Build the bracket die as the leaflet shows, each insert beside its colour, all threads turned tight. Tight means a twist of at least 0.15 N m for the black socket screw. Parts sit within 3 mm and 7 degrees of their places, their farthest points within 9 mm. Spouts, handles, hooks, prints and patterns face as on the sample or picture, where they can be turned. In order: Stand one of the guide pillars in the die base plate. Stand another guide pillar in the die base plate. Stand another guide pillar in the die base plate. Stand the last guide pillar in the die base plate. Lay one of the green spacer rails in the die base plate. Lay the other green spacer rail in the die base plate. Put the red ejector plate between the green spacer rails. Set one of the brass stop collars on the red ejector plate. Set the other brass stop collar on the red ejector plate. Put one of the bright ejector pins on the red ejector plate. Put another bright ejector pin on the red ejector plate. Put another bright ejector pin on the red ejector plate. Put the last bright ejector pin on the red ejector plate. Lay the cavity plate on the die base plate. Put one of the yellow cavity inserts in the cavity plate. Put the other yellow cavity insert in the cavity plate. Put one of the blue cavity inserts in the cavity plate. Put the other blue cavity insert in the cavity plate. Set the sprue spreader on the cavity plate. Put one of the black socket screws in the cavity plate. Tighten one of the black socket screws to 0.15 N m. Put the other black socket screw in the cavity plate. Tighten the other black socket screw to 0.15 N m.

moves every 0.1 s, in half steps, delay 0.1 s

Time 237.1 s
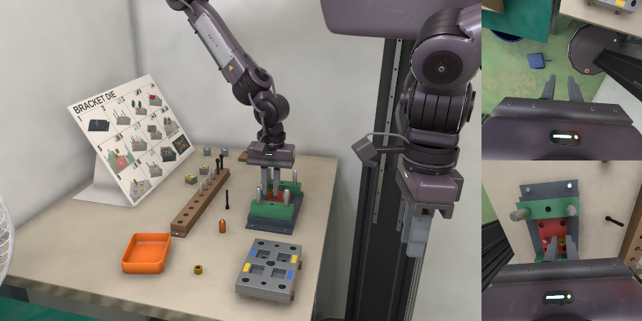C523 R516624478500600500404500527016e467504516 L561592374500600500513500599024e609484331

R502508502
R502504502
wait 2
R502500500500500500511
R502498500
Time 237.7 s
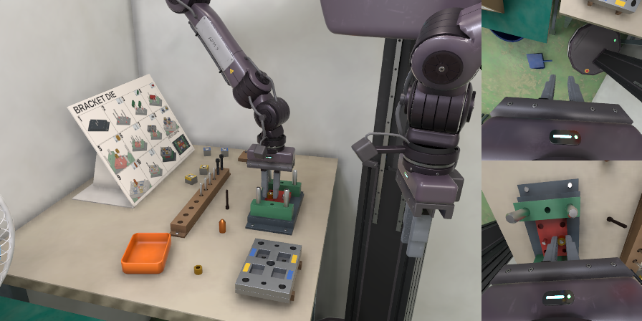C523 R516626478500600500404500527016e467505515 L561592374500600500513500599024e609484331

hold
hold
R502496502
R502494502
R502482500
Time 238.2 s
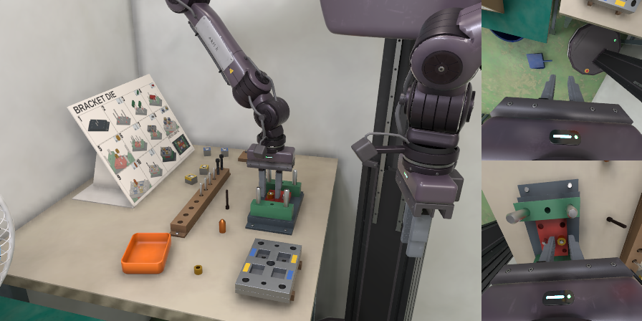C523 R516625478500600500404500527027e467505515 L561592374500600500513500599024e609484331

R502466500
R500442498
R495424491500500500511
R483436472
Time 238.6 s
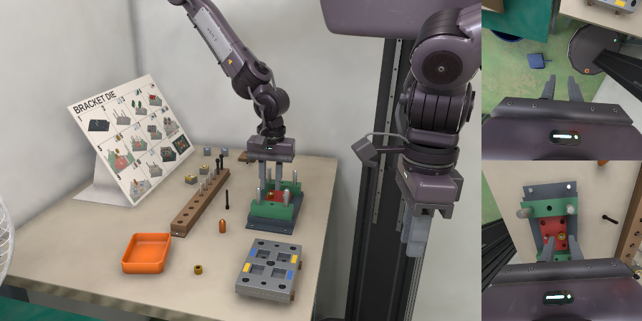C523 R515618478500600500404500527027e466499517 L561592374500600500513500599024e609484331

R472460454
R458488436
R449510425
R448520419
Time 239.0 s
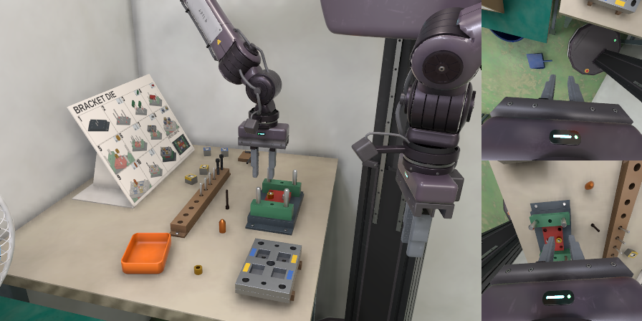C523 R509609468500600500404500527035e464495516 L561592374500600500513500599024e609484331

R448520421
R450520421
R450522421e491544442
R448520421
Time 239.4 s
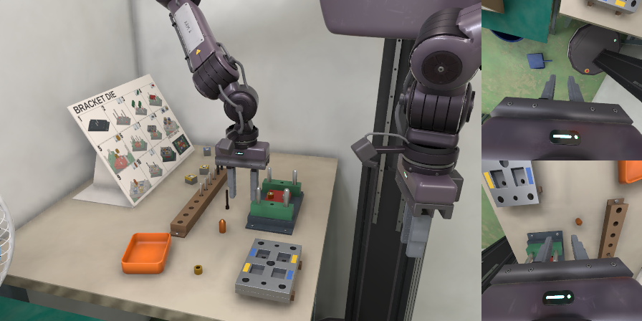C523 R497613450500600500404500527038e462506507 L561592374500600500513500599024e609484331

R448520419
R450520419
R450522421500498502500
R451526425
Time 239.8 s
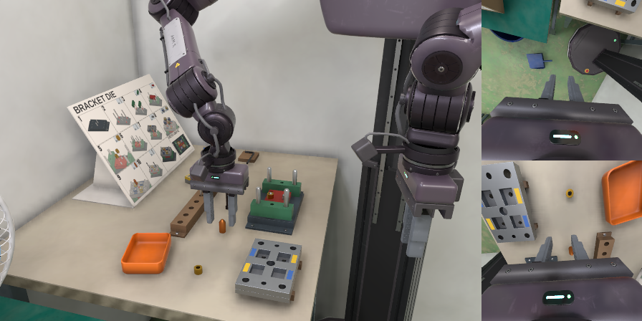C523 R485618432500600500404500527038e461514494 L561592374500600500513500599024e609484331

R460530436
R475530458
R486528480
R497516496
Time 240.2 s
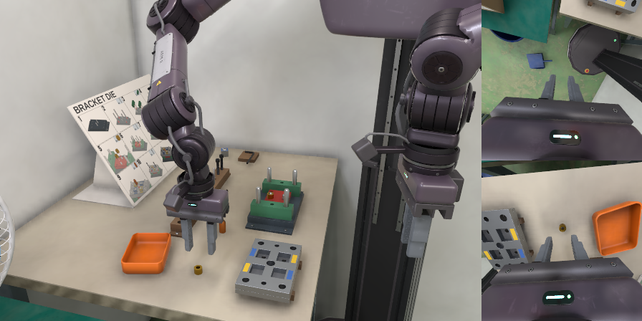C523 R477625418500600500404500527038e463520483 L561592374500600500513500599024e609484331

hold
R502498502
hold
R500502500
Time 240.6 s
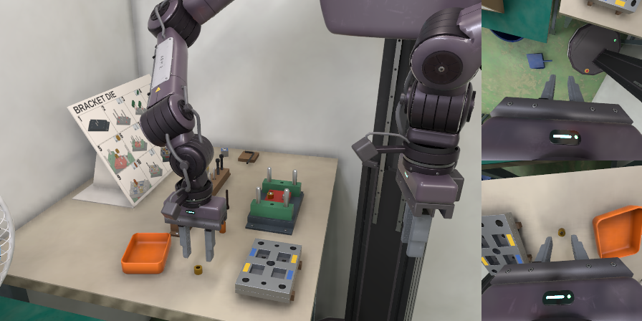C523 R476627417500600500404500527038e463521482 L561592374500600500513500599024e609484331

R501512496
R501524496
R501530496
R500528498500500500463
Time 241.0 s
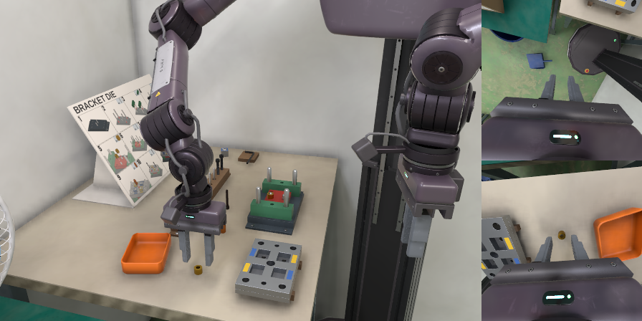C523 R475630416500600500404499527038e464523481 L561592374500600500513500599024e609484331

R500520500
R502510502
hold
hold
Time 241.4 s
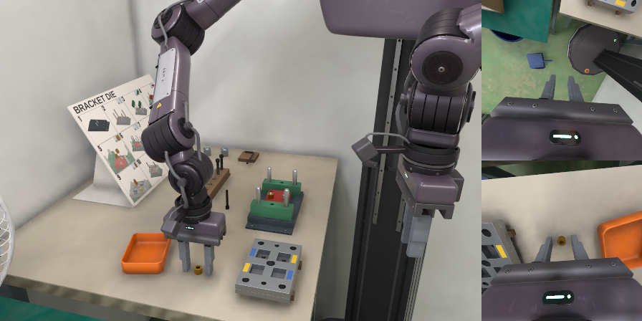C523 R475635416500600500404500527038e466525479 L561592374500600500513500599024e609484331

hold
hold
R502498500
Re495496491
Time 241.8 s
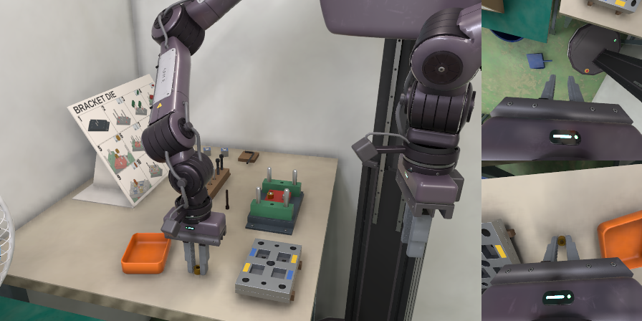C523 R475635416500600500404500527016e466525479 L561592374500600500513500599024e609484331

hold
hold
hold
R502482502
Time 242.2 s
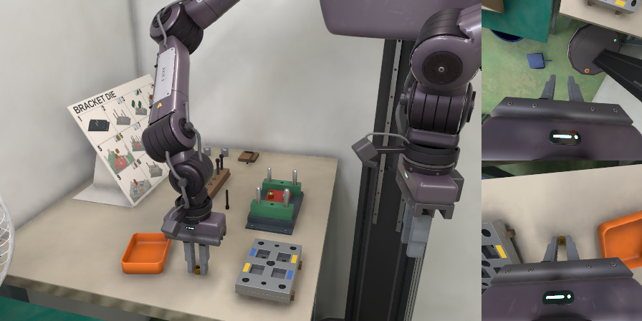C523 R475635416500600500404499527016e465524478 L561592374500600500513500599024e609485331

R505462507
R518440520
R531430538
R549442559
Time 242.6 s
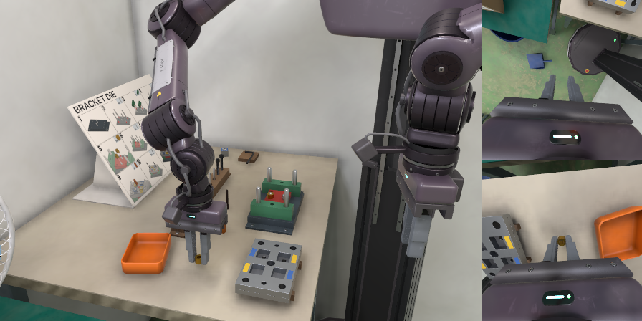C523 R477627418499600500404499527016e463521482 L561592374500600500513500599024e609485331

R563462575
R568472581
R568476581
R568476581
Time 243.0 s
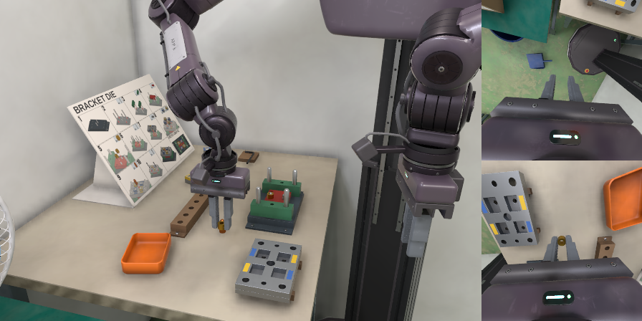C523 R489617433499600500404499527016e462515495 L561592374500600500513500599024e609485331

R568476581
R570476582
R570476582500502500500
R568476581
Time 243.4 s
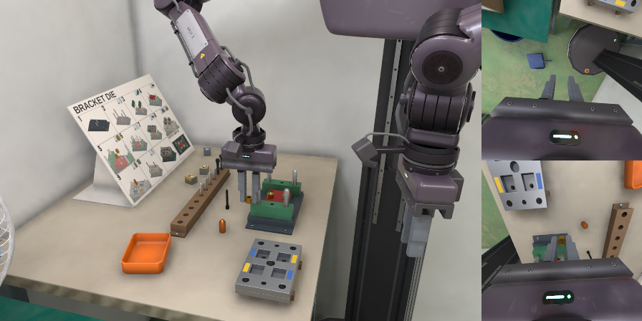C523 R504612451499600500404499527016e463508507 L561592374500600500513500599024e609485331

R566480579
R565490575498500498500
R558504566e507480521
R538530547
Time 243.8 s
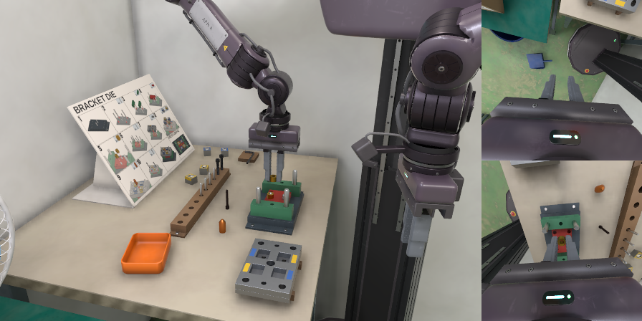C523 R518608468500600500404500527016e465500516 L561592374500600500513500599024e609485331

R521554525500500502500
R511556511
R504542502
R502522500
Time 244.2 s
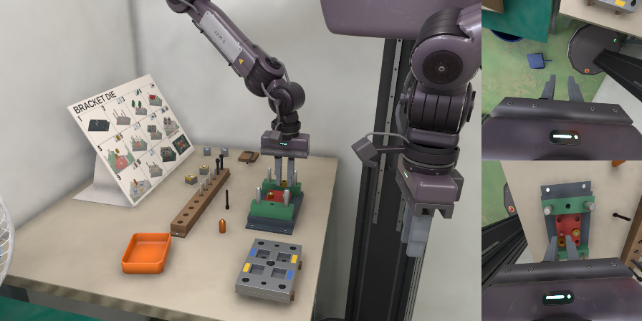C523 R524618475500600500404499527016e467506515 L561592374500600500513500599024e609484331

hold
hold
R502502500
R502504502
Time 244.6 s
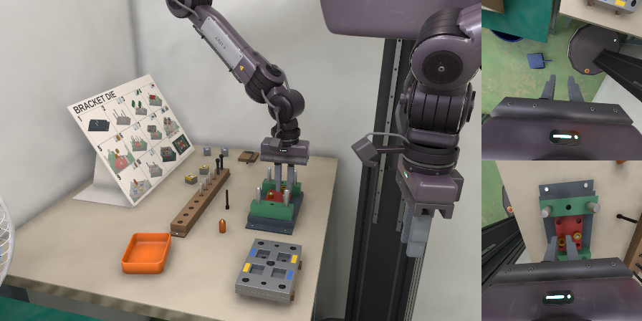C523 R524621475500600500404500527016e468508515 L561592374500600500513500599024e609484331

R504506502
R504506501
R502508500
R502510500
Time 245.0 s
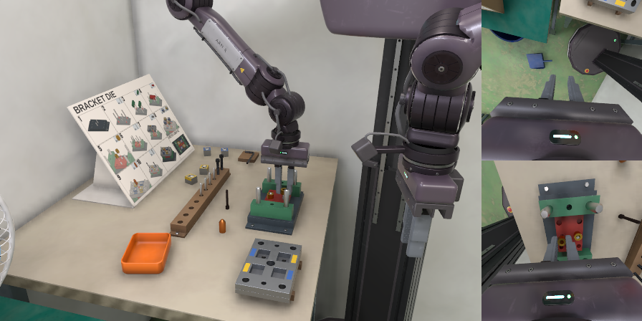C523 R524622475500600500404500527016e468509515 L561592374500600500513500599024e609484331

R502512502
R502512502
R502512500
R502510500
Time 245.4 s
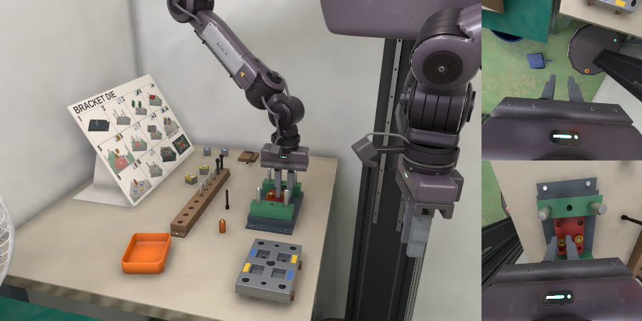C523 R524625475500600500404500527016e469510514 L561592374500600500513500599024e609484331

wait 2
R502500502500500500510
R502498502
R502498500
hold
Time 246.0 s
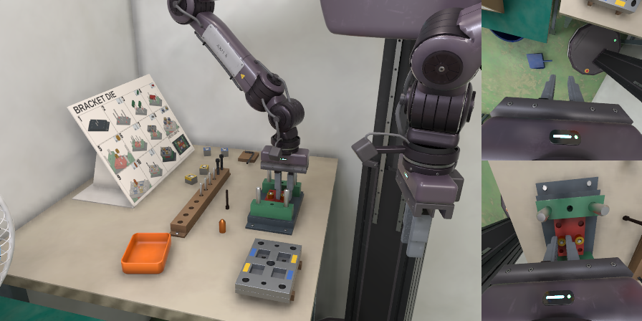C523 R524626475500600500404500527016e469511514 L561592374500600500513500599024e609484331

hold
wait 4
R502498502
R502494502
R502482502
